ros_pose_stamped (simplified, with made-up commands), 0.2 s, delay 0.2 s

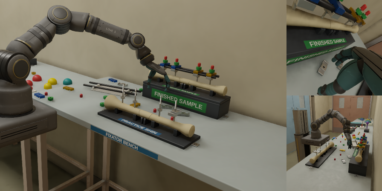R 560 -272 85, -1 0 -100, 43 -90 0, 63, tips 13 1 105, 20 77 105, 5 77 105. Base. Camera -409 -929 423, 76 57 -31, 62 -78 7
pose: {position: {x: 0.5605, y: -0.2725, z: 0.0854}, orientation: {x: -0.975, y: -0.220, z: 0.004, w: 0.001}}
gripper: {position: 0.0628}
thumb: {thumb_x: 0.0127, thumb_y: 0.0012, thumb_z: 0.1045}
index: {index_x: 0.0199, index_y: 0.0765, index_z: 0.1055}
middle: {middle_x: 0.0054, middle_y: 0.0766, middle_z: 0.1055}
base: {forward: 0.0000, left: 0.0000, turn_left: 0.000}

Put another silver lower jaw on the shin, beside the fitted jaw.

pose: {position: {x: 0.5781, y: -0.3223, z: 0.0387}, orientation: {x: -0.962, y: -0.272, z: -0.002, w: 0.001}}
gripper: {position: 0.0626}
thumb: {thumb_x: 0.0123, thumb_y: 0.0021, thumb_z: 0.1044}
index: {index_x: 0.0198, index_y: 0.0764, index_z: 0.1054}
middle: {middle_x: 0.0053, middle_y: 0.0763, middle_z: 0.1054}
base: {forward: 0.0000, left: -0.0001, turn_left: 0.000}
